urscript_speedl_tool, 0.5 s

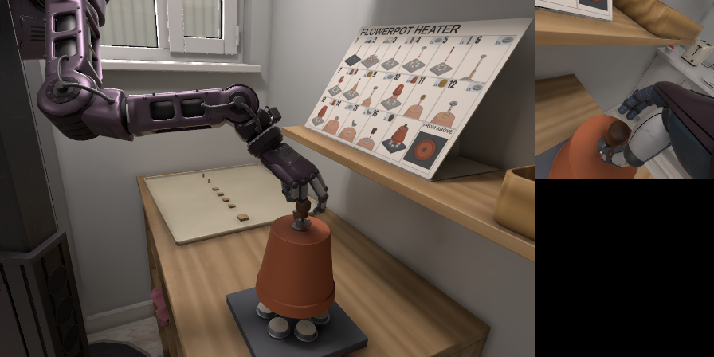R 77 252 539, 21 96 19, 79 -5 -62, 49, tips 14 8 105, 20 69 106, 5 70 106, -8 34 50, -18 34 46. Base. Camera 1319, 2 37 93, 100 -5 0

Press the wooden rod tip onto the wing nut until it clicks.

speedl(in_tool([0.028, -0.064, -0.094, 0.00, 0.00, 0.00]), a=5)
rq_move(97)
set_thumb([0.000, 0.000, 0.000])
set_index([0.000, 0.000, 0.000])
set_middle([0.000, 0.000, 0.000])
set_ring([0.000, 0.002, 0.007])
set_little([-0.001, 0.000, 0.007])
set_base([0.000, 0.000, 0.000])
